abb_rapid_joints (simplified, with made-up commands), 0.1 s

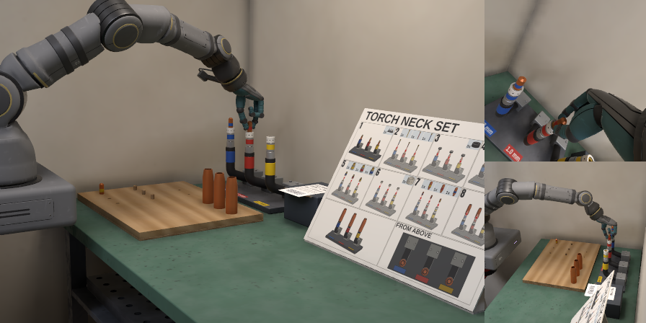R joints 17 53 46 66 122 -39 -142, 678 100 194, 5 4 -100, 100 3 5, 3, tips 12 27 104, 15 48 105, 6 38 58. Torso joints 570. Base. Camera -169 -1265 396, 51 84 -18, 86 -52 1
MoveAbsJ [16.8,52.6,45.8,66.3,121.8,-39.1,-142.0], v10, fine, tool0;
g_MoveTo 3.2;
Set_thumb [11.9,27.3,104.5];
Set_index [14.5,48.5,105.3];
Set_middle [5.6,37.8,57.9];
Set_torso [570.4];
Set_base [0.0,0.0,0.0];

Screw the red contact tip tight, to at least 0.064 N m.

MoveAbsJ [16.8,52.6,45.8,66.3,121.7,-39.1,-142.0], v10, fine, tool0;
g_MoveTo 9.0;
Set_thumb [11.0,23.3,104.4];
Set_index [15.2,51.7,105.3];
Set_middle [5.6,37.7,57.1];
